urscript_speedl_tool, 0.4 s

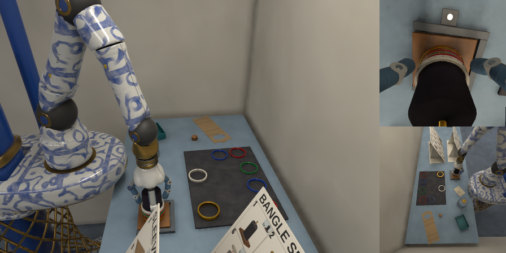R -121 606 597, 1 100 -1, 95 -1 -30, 76, tips 0 -46 146, 40 23 147, -40 23 147. Base. Camera 673, -1 50 87, 100 2 0

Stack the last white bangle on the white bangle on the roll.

speedl(in_tool([0.003, 0.003, -0.127, 0.00, 0.00, 0.00]), a=5)
rq_move(116)
set_thumb([0.000, -0.004, 0.000])
set_index([0.000, 0.000, 0.000])
set_middle([0.000, 0.000, 0.000])
set_base([0.000, 0.000, 0.000])
